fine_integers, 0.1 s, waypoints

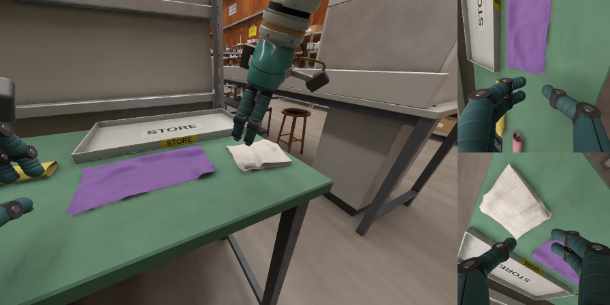R 450 -212 95, 33 4 -94, -64 74 -19, 50, tips 0 -34 145, 12 33 147, -12 33 147. L 417 109 88, 61 -6 -79, -79 -6 -61, 22, tips 0 20 145, 12 -19 146, -12 -19 146. Base. Head -26 29. Camera 190 -40 206, 79 -38 -48, -44 -90 0
45039,-21222,9543,-10196,26170,-1191,5008,0,-3411,14531,1152,3298,14665,-1151,3314,14653,41655,10923,8759,-19012,18373,-7143,2250,0,2039,14510,1152,-1902,14640,-1151,-1939,14599,0,0,0,-4514,4977

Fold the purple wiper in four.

46164,-23003,9147,-6973,28181,-762,4928,0,-3422,14527,1151,3309,14658,-1152,3325,14646,41658,10927,8756,-19013,18374,-7142,2386,0,2108,14507,1151,-1890,14645,-1152,-1989,14601,-39,18,-1,-4492,4976
